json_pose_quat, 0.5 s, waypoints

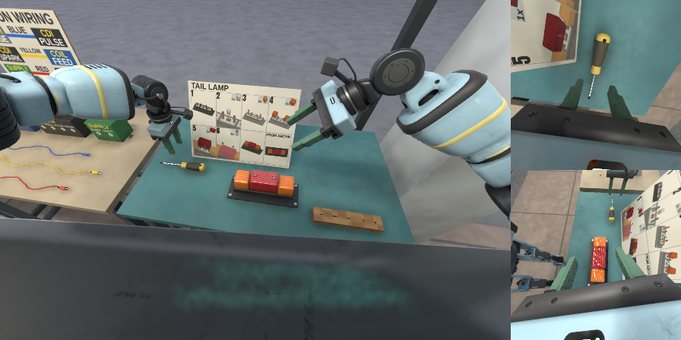R 433 -69 304, 2 71 -71, 98 13 16, 70. L 544 327 126, 0 1 -100, -99 13 0, 46. Base. Head 4 52. Camera 83 5 597, 61 4 -79, 6 -100 0
{"right": {"position": [0.433, -0.069, 0.304], "rotation": [0.236, -0.585, -0.714, -0.303], "gripper": 0.070}, "left": {"position": [0.544, 0.327, 0.126], "rotation": [0.003, -0.661, 0.751, 0.003], "gripper": 0.046}, "base": [0.000, 0.000, 0.000], "head": [0.063, 0.907]}

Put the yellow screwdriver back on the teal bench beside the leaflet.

{"done": true}
